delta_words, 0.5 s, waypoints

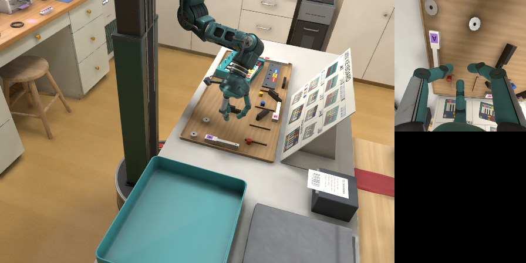R 169 703 919, 4 100 -1, 66 -2 75, 34, tips 0 -25 153, 22 13 152, -22 13 153. Base. Camera 1575, 5 65 76, 100 -7 0

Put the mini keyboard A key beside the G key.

R left 15 down 23 near 66 ccw 24 tipleft 3 open 1i499500501 B500500500
